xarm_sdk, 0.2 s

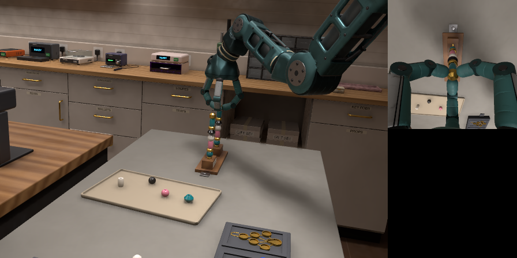R 376 -436 1019, 0 0 -100, -79 62 0, 15, tips 0 -15 136, 14 8 136, -13 8 137. Camera 377 664 1265, 6 -96 -27, -99 -8 6
arm.set_servo_cartesian([375.7, -436.3, 1019.0, -179.9, -0.1, -128.3])
arm.set_gripper_position(84)
arm.move_thumb(0.0, -15.1, 136.2)
arm.move_index(14.2, 8.2, 136.3)
arm.move_middle(-13.2, 7.6, 136.8)

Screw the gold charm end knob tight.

arm.set_servo_cartesian([374.4, -436.9, 1018.9, -179.9, -0.1, -106.3])
arm.set_gripper_position(101)
arm.move_thumb(0.0, -17.1, 136.2)
arm.move_index(16.2, 9.2, 136.3)
arm.move_middle(-15.2, 8.6, 136.8)
